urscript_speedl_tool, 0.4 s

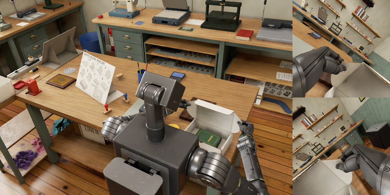R 442 971 1069, -34 19 92, 94 0 34, 0, tips 13 32 105, 21 42 105, 3 43 104, -10 43 103, -23 46 91. L 187 969 1257, 98 20 -4, -5 1 -100, 0, tips 13 -34 105, 18 -43 105, 1 -44 106, -11 -45 103, -23 -43 92. Base. Camera 1155, -4 58 81, 100 7 0

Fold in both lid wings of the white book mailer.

speedl(in_tool([-0.006, -0.100, 0.015, -0.87, -0.01, 0.17]), a=5) # right
rq_move(255) # right
set_thumb([0.001, 0.009, -0.005]) # right
set_index([-0.001, -0.008, -0.005]) # right
set_middle([0.002, -0.003, -0.001]) # right
set_ring([0.000, 0.000, 0.000]) # right
set_little([0.000, 0.000, 0.000]) # right
speedl(in_tool([-0.006, 0.097, 0.013, 0.86, 0.00, -0.16]), a=5) # left
rq_move(255) # left
set_thumb([0.000, 0.000, 0.000]) # left
set_index([0.000, 0.000, 0.000]) # left
set_middle([0.000, 0.000, 0.000]) # left
set_ring([0.000, 0.000, 0.000]) # left
set_little([0.000, 0.000, 0.000]) # left
set_base([0.000, 0.000, 0.000])
